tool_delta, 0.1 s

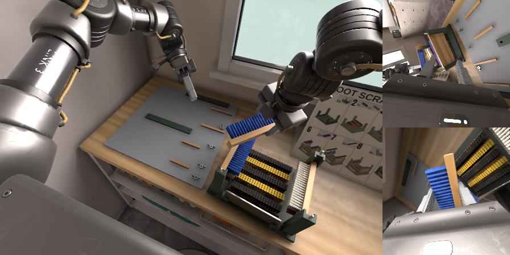R 210 386 353, -4 95 31, 37 30 -88, 55. L 6 395 482, 38 63 -67, 1 73 69, 48. Base. Camera 630, 0 76 65, 100 0 0

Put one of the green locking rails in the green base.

R526549497488495476490 L536542494478510517500 B500500500
